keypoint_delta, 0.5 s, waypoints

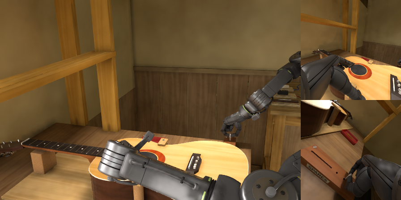R 320 557 1135, -5 100 2, -95 -6 32, 0, tips 14 30 90, 16 46 92, 6 37 56, -8 35 50, -18 34 45. L -43 403 708, 50 69 53, 61 15 -78, 81, tips 13 10 103, 18 -89 104, 3 -90 105, -11 -90 102, -24 -88 86. Base. Camera 1479, -1 32 95, 100 4 0

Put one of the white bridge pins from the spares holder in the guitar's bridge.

R500375500t501503499i501496498m500500500r499501499l500500500 L500500500500500500500500500 B500500500
